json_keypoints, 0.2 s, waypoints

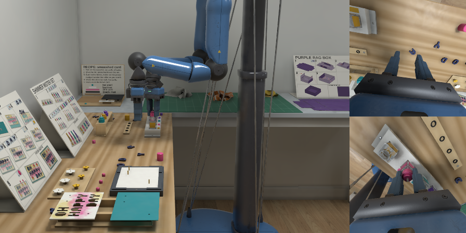R 333 21 83, 0 0 -100, 84 -54 0, 26. L 384 258 126, 0 0 -100, 1 100 0, 40. Base. Camera 250 1959 536, -1 -97 -23, -100 1 1
{"right": {"points": [332.6, 20.7, 203.1, 313.2, 33.4, 83.1, 351.9, 8.3, 83.0]}, "left": {"points": [383.7, 257.8, 245.8, 383.8, 288.0, 125.8, 383.5, 227.5, 125.8]}, "base": [0.0, 0.0, 0.000]}

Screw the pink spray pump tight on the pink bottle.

{"right": {"points": [332.7, 20.7, 203.2, 306.9, 37.5, 83.3, 358.3, 4.4, 83.2]}, "base": [0.0, -0.1, 0.000]}
